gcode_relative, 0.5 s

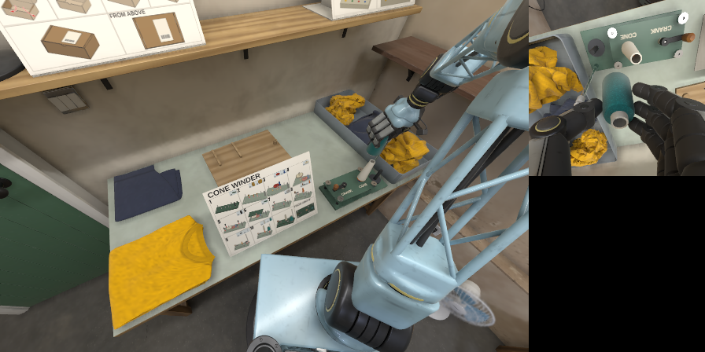R 648 -213 1052, 16 9 -98, -28 96 4, 43, tips 0 -33 176, 30 31 178, 0 34 178, -30 30 178. Base. Camera 13 210 1597, 59 5 -81, 9 -100 0

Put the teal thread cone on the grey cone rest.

G91 G1 X-23.5 Y-64.8 Z-52.3 A-0.3 B-0.2 C2.9 S27.1
M100 (thumb) 0.0 -0.9 -0.1
M100 (middle) 0.0 0.2 0.1
M100 (ring) 0.0 0.2 -0.3
